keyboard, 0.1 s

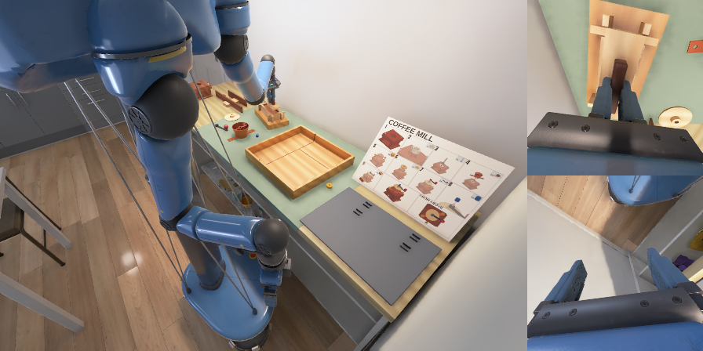R -1 652 286, 0 100 0, 15 0 99, 94. L 20 614 1375, 7 100 7, -93 9 -36, 16. Base. Camera 753, -3 67 75, 100 4 0

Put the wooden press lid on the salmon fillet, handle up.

L> a1 f2 w4 x16
